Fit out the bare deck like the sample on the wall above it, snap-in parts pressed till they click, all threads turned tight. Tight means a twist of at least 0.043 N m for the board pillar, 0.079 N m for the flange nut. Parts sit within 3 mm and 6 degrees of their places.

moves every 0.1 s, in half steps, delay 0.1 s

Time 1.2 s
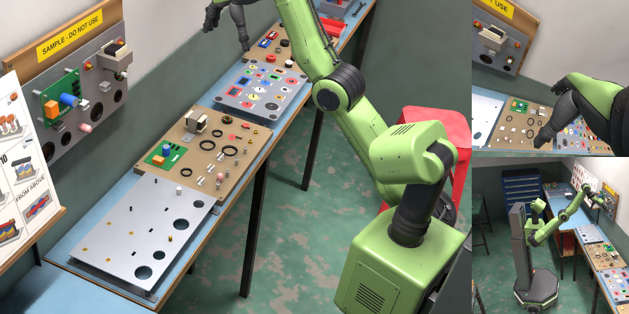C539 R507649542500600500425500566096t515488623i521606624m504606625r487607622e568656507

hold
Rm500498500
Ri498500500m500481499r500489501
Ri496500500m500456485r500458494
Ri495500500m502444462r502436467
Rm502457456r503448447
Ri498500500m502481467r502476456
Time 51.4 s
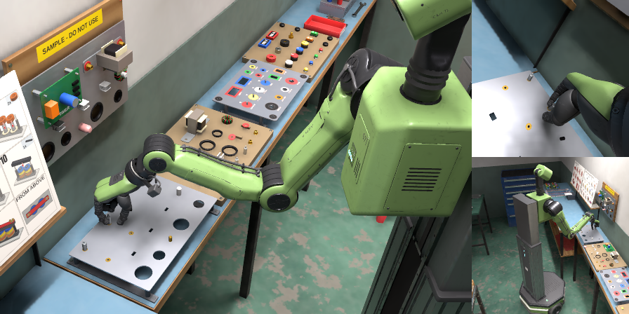C539 R449742485500600499400500498008t516532625i517566627m506544575r490540566e542717494

R460502517500504500500
R463498475500490500500
R495498451500484500500
R527498453500486500500
R542500486499498501500t510504500
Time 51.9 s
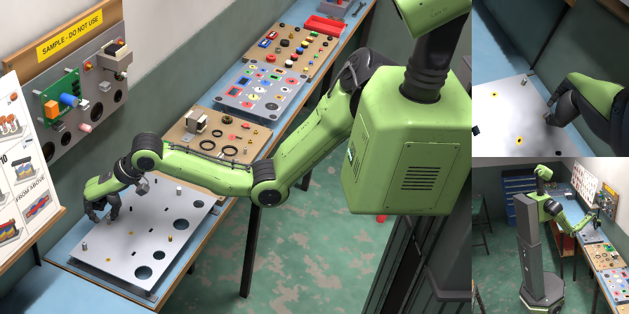C539 R444742484500600500400500495010t508528625i516562626m506544575r490540566e537714494

R537500528500510500500
R506500548500516500500t501501500
R473502547501516499500
R460502517501504499500
R463498475500490500500
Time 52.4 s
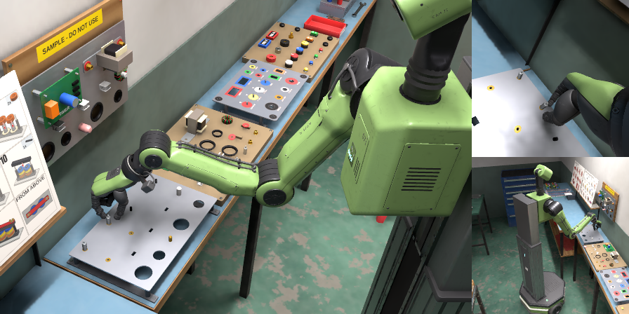C539 R445743490500600500400500503006t515532625i516563626m506544575r490540566e540716497

R495498451500484500500
R527498453500486500500
R541498487499496501500t510504500
R537500528500510500500
R506502548500516500500t501500500
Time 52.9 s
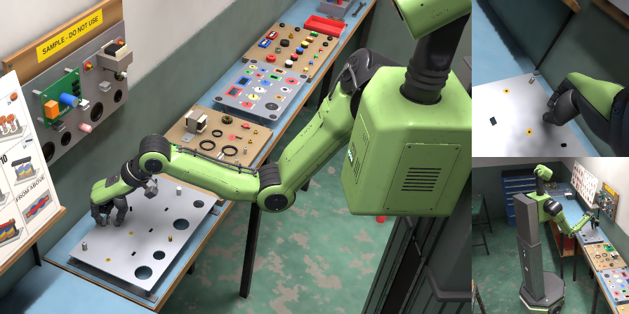C539 R448742484500600500400500495006t515532625i516562626m506544575r490540566e540716493

R473502547500516500500t499500500
R460502517500504500500
R465498473500490500500
R495500451500484500500
R527498453500486500500
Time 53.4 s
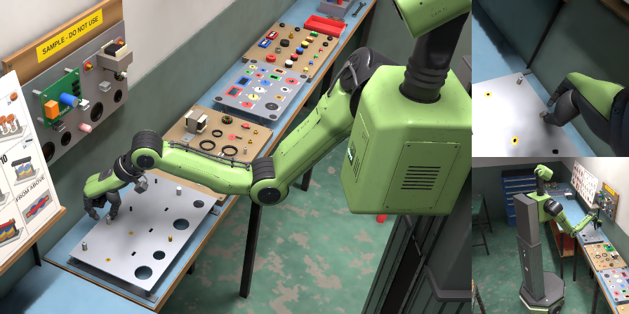C539 R442742486500600500400500498009t509529625i516562626m506544575r490540566e536714495

R541498487499496501500t510504500
R537500528500510500500
R506502548499516499500t501501500
R473502547501516499500
R460502517501504499500
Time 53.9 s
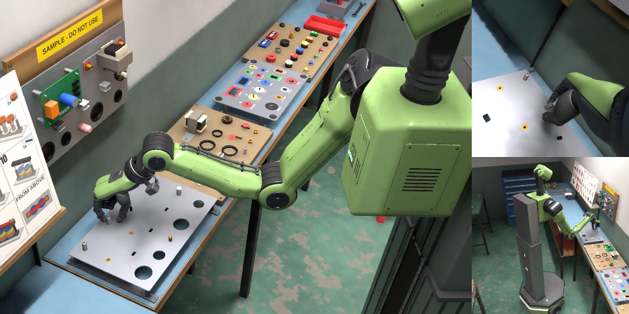C539 R447742488500600500400500501007t516532625i516564626m506544575r490540566e541717495

R463498475500490500500
R495498451500484500500
R527498453499486501500
R542500486499498501500t510504500
R537500528500510500500
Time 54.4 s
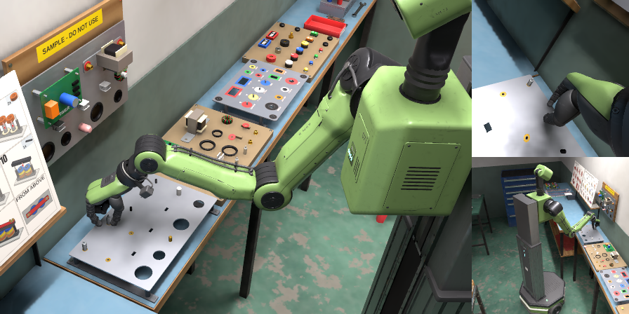C539 R446742482500600500400500493007t514531625i516562626m506544575r490540566e538715492

R506500548500516500500t501500500
R475502551501516499500
R478502540501512499500t499500500
hold
hold
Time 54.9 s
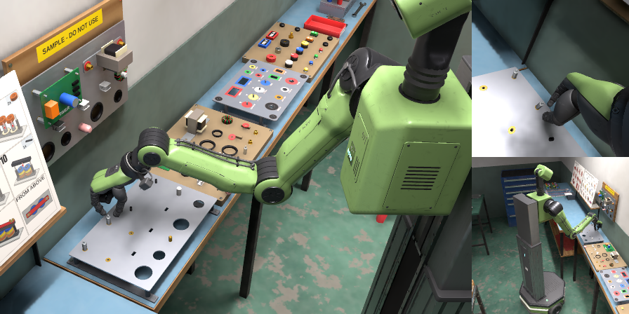C539 R445742492500600500400500505006t515532625i516562626m506544575r490540566e539716498

hold
R483500480500492500500
R470502459500486500500
R493500448500482500500
R527500453500484500500
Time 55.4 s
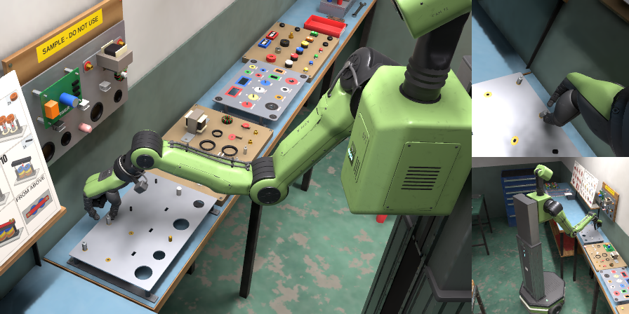C539 R442742486500600500400500498009t509529625i516562626m506544575r490540566e536714495

R542500486499498501500t511503500
R538500527500512500500
R506500548500516500500t502501500
R472502548500516500500t499500500
R459502524501506499500i498497499
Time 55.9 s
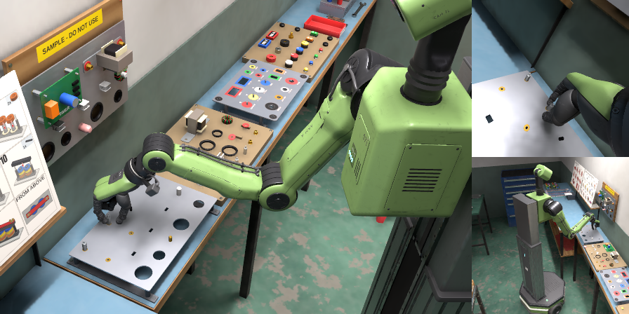C539 R447742487499600500400499501007t516532624i516564626m506544575r490540566e541717495

R465500479500492500500
R495498451500484500500
R527498450501484501500
R541498484500496500500t510503500
R538500527500508500500t505502500
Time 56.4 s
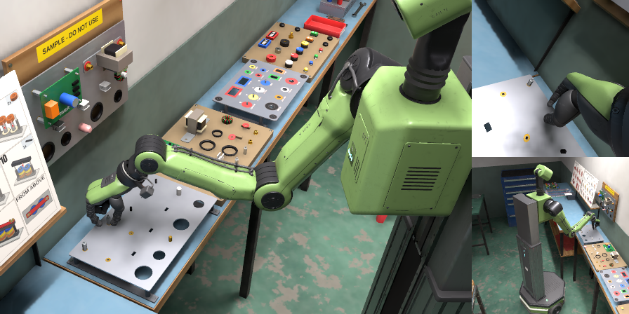C539 R446742482500600500400500493007t513531625i516562625m506544575r490540566e538715492

R510502532500510500500t501501500
R483502520500506500500t499500500
R477504509501502499500
R480502494500496500500
R484500490500496500500
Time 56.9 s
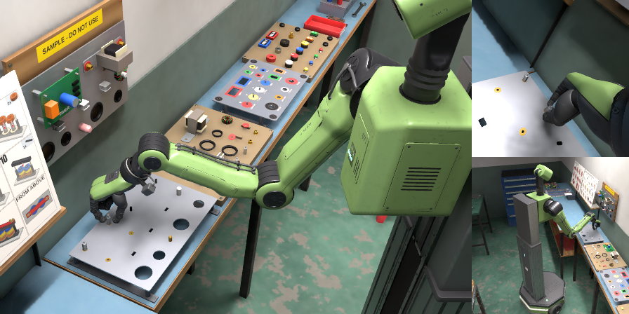C539 R445743486500600500400500498006t515532624i516562625m506544575r490540566e540716495

R486500497500500500500
R486500503500502500500
R484500504
R483500503t500505499
R484500501t500508498
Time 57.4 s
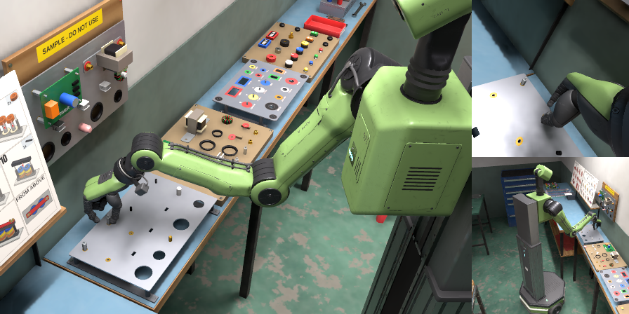C539 R442742485500600500400500497014t516524626i516562625m506544575r490540566e536714494

R487500501t499512498
Rt499515497
Rt499518497
R494502503t499521496
Rt499523495
R492502500t499524494
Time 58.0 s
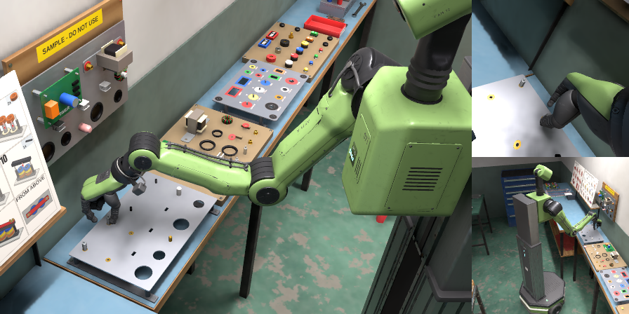C539 R441742485501600500400501498016t516521626i516562625m506544575r490540566e535713494

R490502499t499525494
R487500496t498526493
R487500496500498503500t499527493
R486500494t500529492
Rt501530491
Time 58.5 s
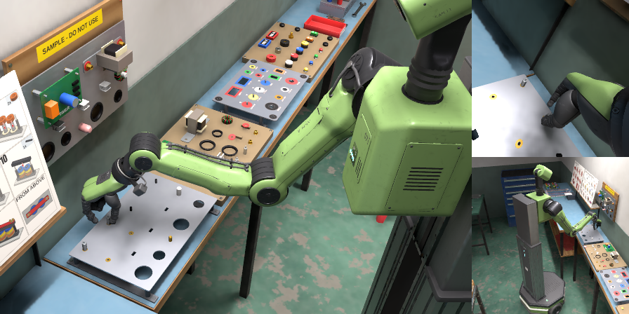C539 R442743485501600500400501497015t514523626i516562625m506544575r490540566e535713494

R486500497t502531490
Rt502533490
Rt503534489
R484500496t503535488
R483500494500498503500t504536488
R483500492t504536487
R482498490500498503500
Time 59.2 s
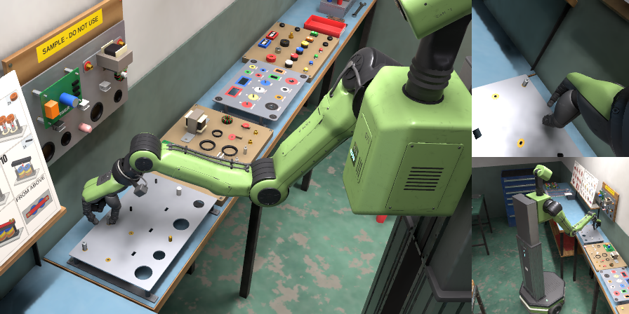C539 R442743484501600500400501496013t512525625i516562625m506544575r490540566e535713493

R482498490500498503500
R479498490500498503500t507535488
R480498489500496503500
R489498483t509535487
R497498480499496504500
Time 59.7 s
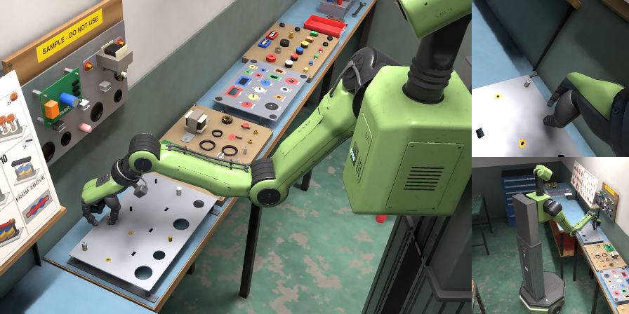C539 R442743483501600500400501494009t513529625i516562625m506544575r490540566e535713493

R514504491t502505498
R527500507500502500500t498482508i500499500
R521498521500506500500t497478509
R506500525500508500500t498482506
R492502517
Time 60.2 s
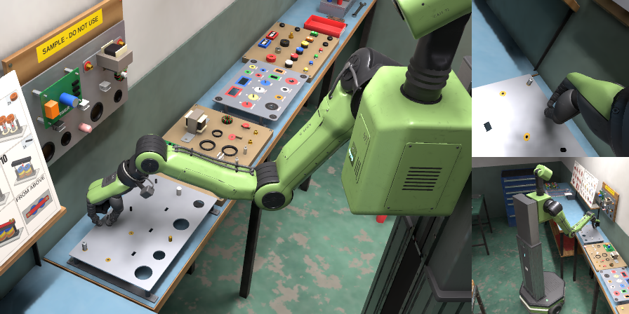C539 R445742484500600500400500495000t516538623i515562626m506544575r490540566e538715493

R486500509500502500500t499495501
R486498503t498498500
R486500503
R483502503500500500500t497504499
R483500503t497506499
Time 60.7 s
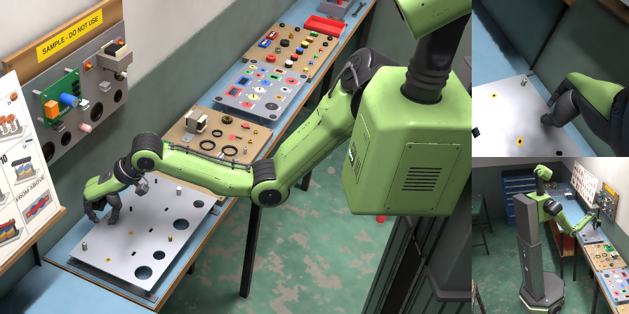C539 R442742485500600500400500497013t517524626i515562626m506544575r490540566e536714494

Rt496510498
Rt496514497
Rt496517497
Rt495519496
R493502501t495520496
Rt495522495
R492502500t495523494
R490502496t495524494
R489500494501498501500t495525493
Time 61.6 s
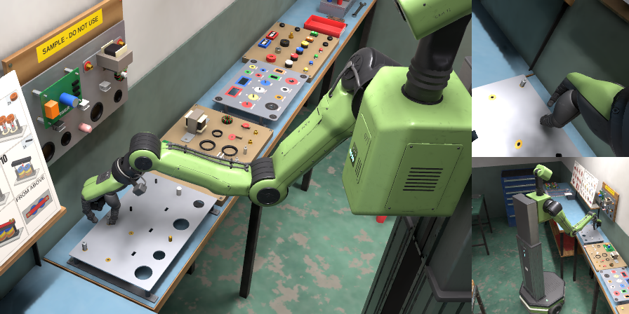C539 R442742485501600500400501498015t516523626i515562626m506544575r490540566e535713494

R489500494501496501500t496527492
Rt498528492
Rt499529491
R487500501500500503500t500530491
Rt500530490
Rt500531490
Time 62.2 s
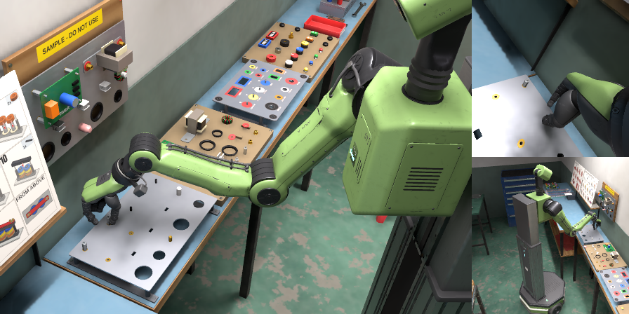C539 R442743484501600500400501496012t513525625i515562626m506544575r490540566e535713493

R484500499t501532489
R484500496500498503500t501533489
R484498493t501533488
R483498492500498503500t502534488
R482500490500496503500t503534487
R484498490
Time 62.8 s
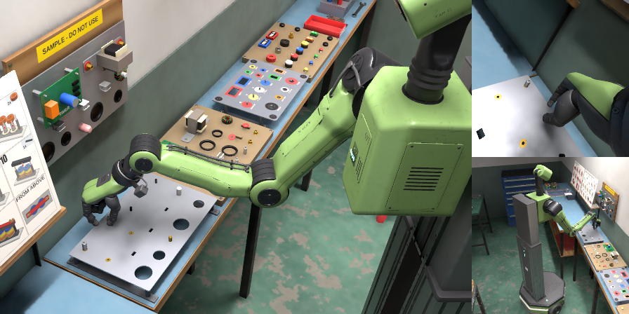C539 R441742483500600499400500495000t515543621i515562626m506544575r490540566e535713493

R507502490500496500500t500492503
R521498490t500479508
R527498496t500478508
R524500507500502500500t500484505
R514500523500506500500
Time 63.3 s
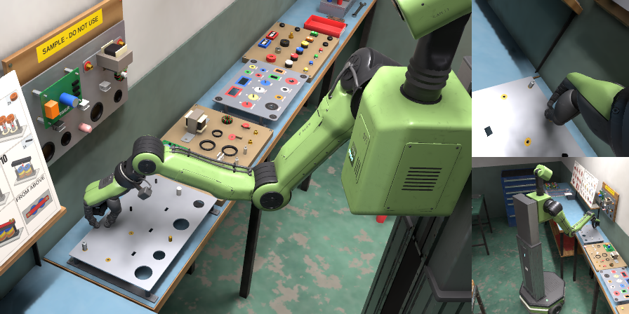C539 R444742481500600500400500493001t515537623i515562626m506544575r490540566e537715492

R504500530500510500500
R502498521
hold
R500500500
hold
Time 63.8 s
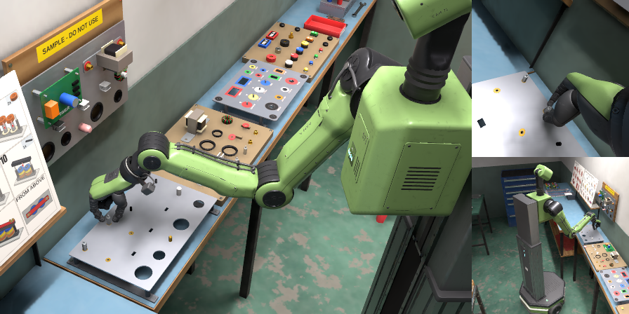C539 R446742486500600500400500498006t515532624i515562626m506544575r490540566e539716495

R499498501t500496500i499504500
R497480500t500495500i499505500
R501466504499504499500
R523470525494518497500
R551482551490532496500i500501500
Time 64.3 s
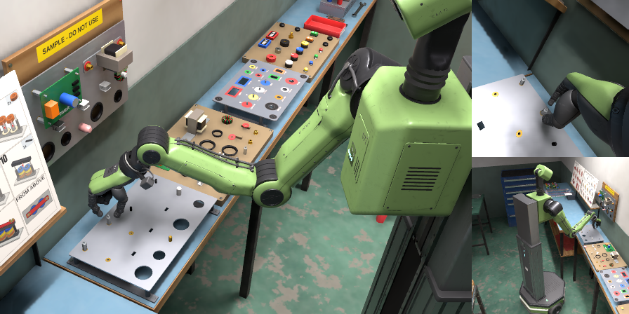C539 R446738487500600499400500501013t515527624i515566626m506544575r490540566e538715495

R572492566490542496500
R580496573490546496500
R581498575491548494500
R581500575494548494500
R582500576497548494500
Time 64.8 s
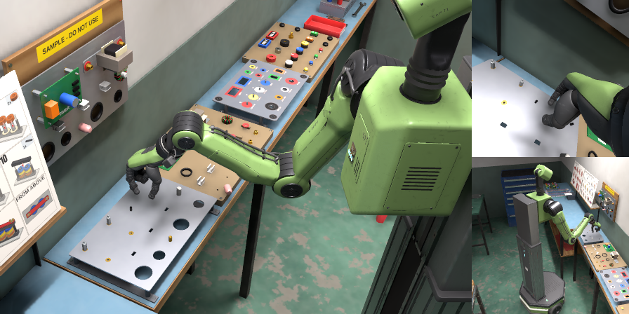C539 R466736505501599489409506541013t515527624i515567626m506544575r490540566e551720509

R584498575500546494500
R581498572501546496500
R575498569504544496500
R560498556506534497500
R543500539506524497500
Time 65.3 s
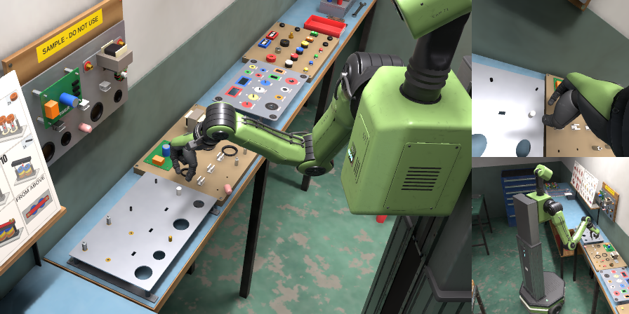C539 R488735524500599490434508575013t515527624i515567626m506544575r490540566e567719528

R523500520503512497500
R506500506501504499500
hold
hold
B500500499
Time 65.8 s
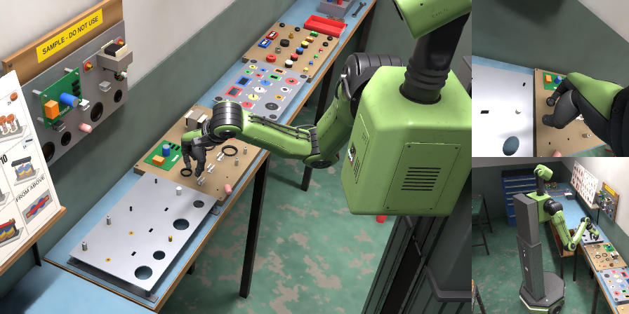C539 R492735527500600491440507580013t515527624i515567626m506544575r490540566e571717534

B500500489
B500500472
R501500501 B500500456
B500500452
B500500461
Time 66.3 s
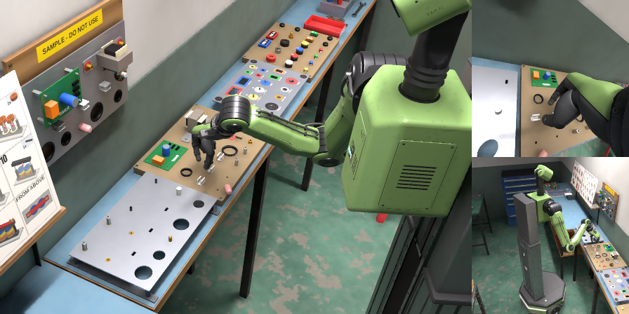C539 R499735537499600491448507585013t515527624i515567626m506544575r490540566e577717536

B500500479
hold
R497500497
hold
hold
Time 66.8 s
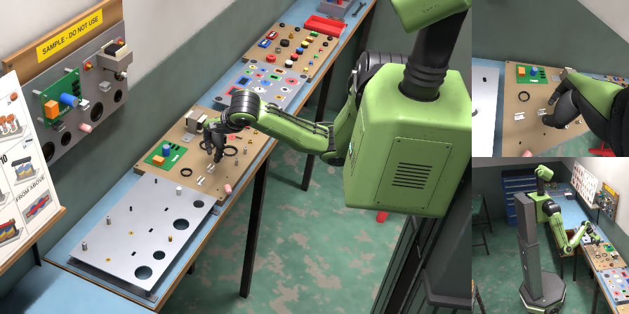C539 R504735543499600491453507588013t515527624i515567626m506544575r490540566e584717537

hold
R518500513500514500500
R540500525501528501500
R560502536504536501500
R570506543508538500500
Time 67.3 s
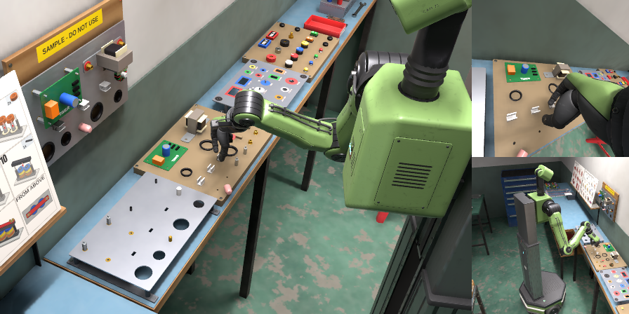C539 R510735546497600492465506593013t515527624i515567626m506544575r490540566e586715540

R560512539510520496500
R541516527510498493500
R521510513507494493500
hold
R500500500
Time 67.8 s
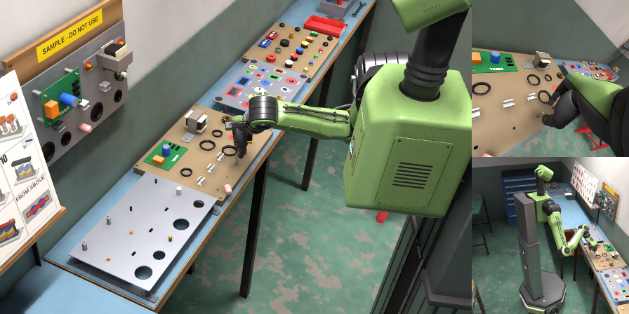C539 R522738554500600500475500597013t515527624i515567626m506544575r490540566e598709548

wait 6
R500500500
hold
hold
R499510496500490500500
R497518494500480500500
R499522496500480500500
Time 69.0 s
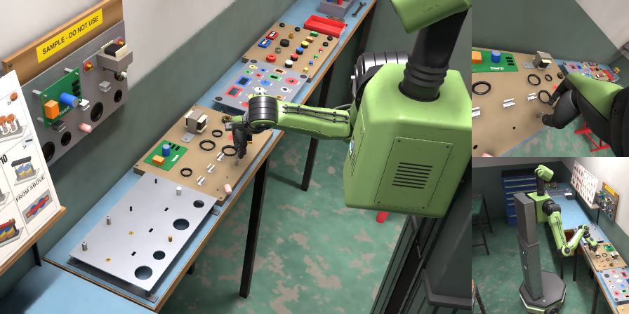C539 R521739554500600500472500596013t515527624i515567626m506544575r490540566e598709548

R497524497500484500500
R499524499500486500500
R500522497500488500500
R501514499
hold
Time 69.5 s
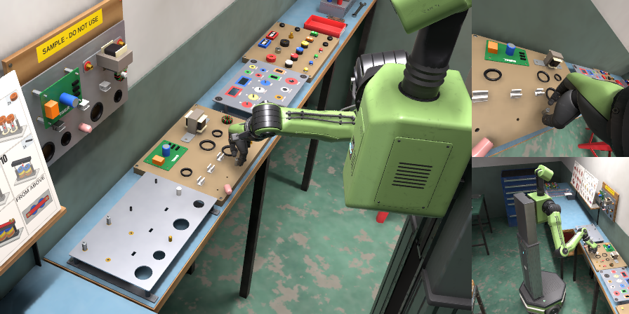C539 R521745553501600500458500591013t515527624i515567626m506544575r490540566e603708548

hold
R499500499500498500500
hold
hold
Rt500504500i500495500
R500498500t500505500i500494500
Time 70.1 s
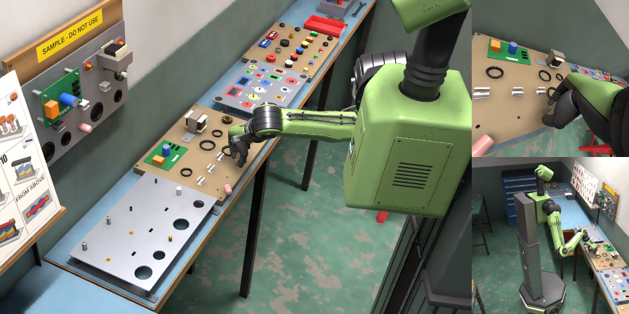C539 R521746553501600500456500590013t515527624i515567626m506544575r490540566e604708548

Ri500494500
Rt500504500i501493500
R500500500t500504500i501494500
Ri501493500
Rt500504500i501493499
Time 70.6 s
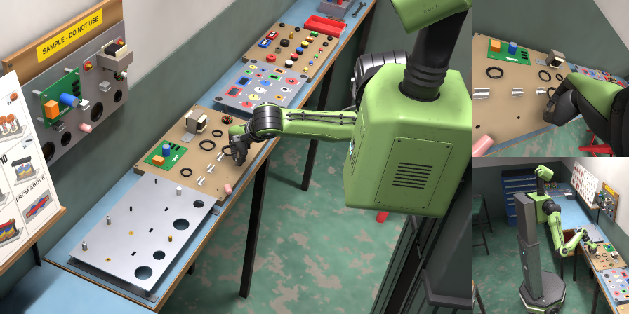C539 R521746553500600500456500590003t515533624i516558626m506544575r490540566e604708548

Rt500501500i500497499
Rt501505498i501494497m500500498r500500499
Rt501506498m500500497r500500497
Rt501508498i501493498m500500497
Rm500500497r500500497
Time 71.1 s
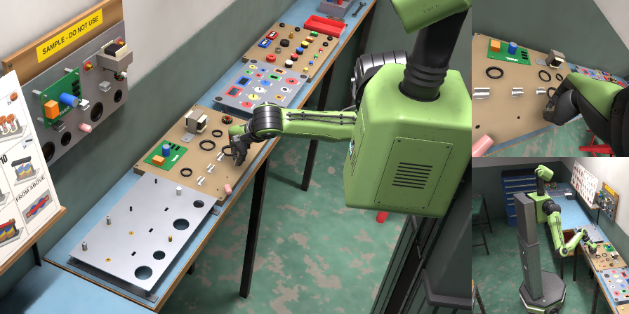C539 R521746553500600500456500590000t515534624i516555625m506544573r490540565e604708548

Rm500500497r500500497
Rt501505499i501494499m500500497r500501498
Rm500500497
R499496499500502500500i501494498
R496482490499506501500
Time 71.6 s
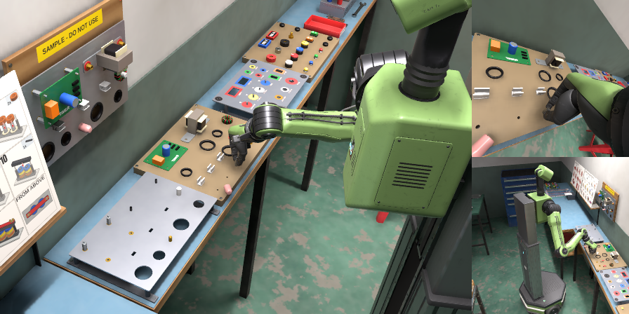C539 R521746553500600500456500590000t514534624i516555626m506544568r490541561e604708548

R487466476496506501500
R473462448492492500500
R461466422489476500500
R464474428489474500500
R473482448492482500500
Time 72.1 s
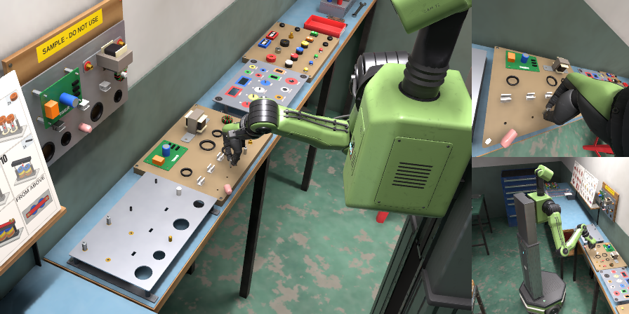C539 R515738542500600494451505587000t514534624i516554626m506544567r490541561e596714540

R486492472494490500500
R496498490
hold
hold
B500500504
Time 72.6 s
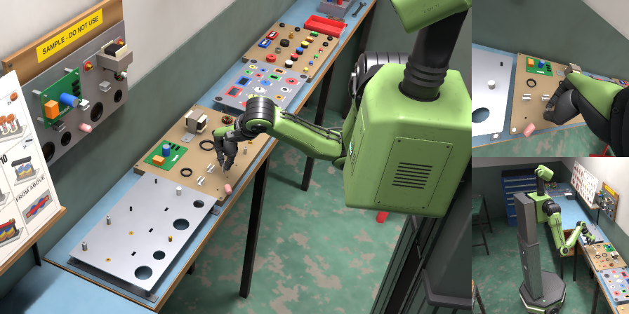C539 R512736535501599490444509582000t514534624i516554626m506544567r490541561e591718534

Rt503506499i501496499m500500501 B500500517
B500500535
R497500497 B500500550
B500500560
B500500563
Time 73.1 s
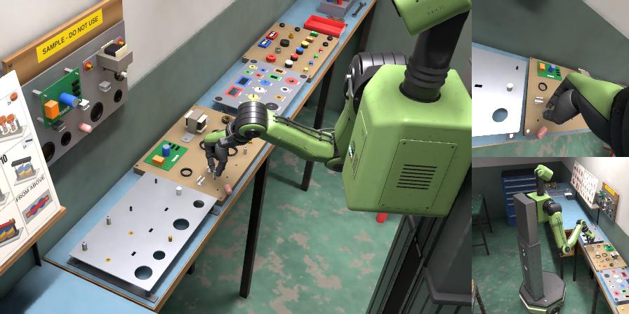C539 R505736526501599490436509577000t516535625i517556626m506544568r490541561e584718533

Rt501504498i501494498 B500500559
B500500549
B500500535
B500500517
R501500501
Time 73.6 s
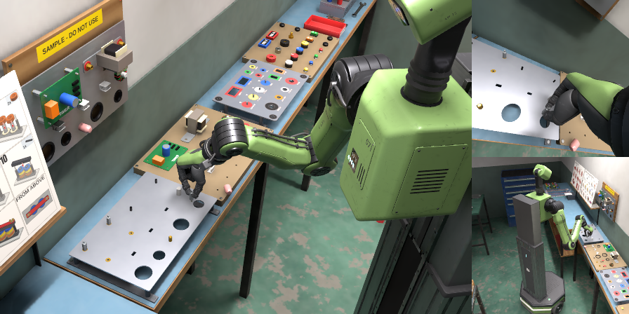C539 R492736505504599490422509562000t516534624i517555626m506544568r490541561e568718528

hold
hold
hold
hold
R483500480499488501500
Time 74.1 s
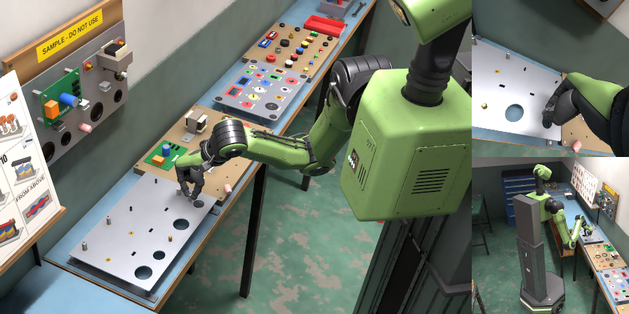C539 R492736505504599491422509562000t516534624i517555626m506544568r490541561e568718528

R464500459499476501500
R445500437499462501500
R429500421499452504500
R422500411500446506500
R420500407504444507500
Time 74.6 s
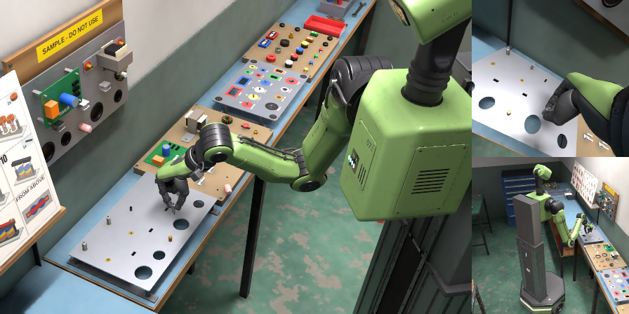C539 R480736493505599490408508539000t515534624i517555626m506544568r490541561e560722514

R420498407507442507500
R420500407509444508500t501507498m500500499
R425504408509448508500i500494498r500501499
R432506418509456508500t501508499i500493498m500500498
R447510437504474504500r500501498
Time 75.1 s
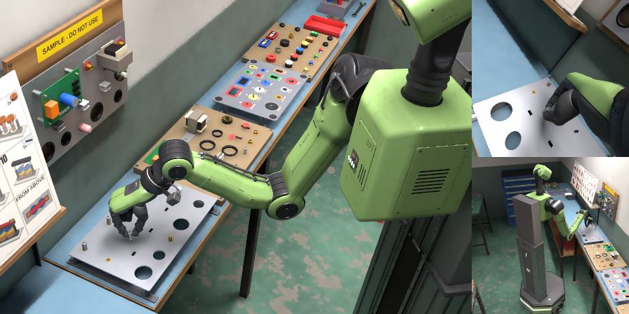C539 R458736468502600500401502488000t515535624i517555626m506544568r490541560e544721490

R464512456499490501500t502507498
R483508477497498500500m500501499
Rt502506498
Rt501504499i501494498
R501502501m500500501r500499501
